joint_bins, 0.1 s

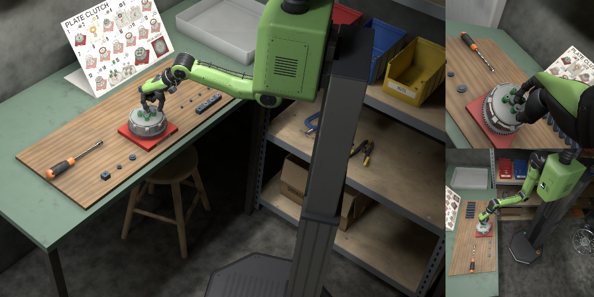R joints 1 5 101 -66 9, 495 -197 971, 0 0 -100, 99 -12 0, 9, tips 6 30 125, 25 63 126, 7 45 75, -10 41 67. Torso joints 928. Base. Camera -66 1321 2317, 15 -71 -69, -97 -24 4

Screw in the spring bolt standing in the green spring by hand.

128 128 128 128 128 0 129 129 128 127 126 128 128 128 128 128 128 128 128 128 128 128
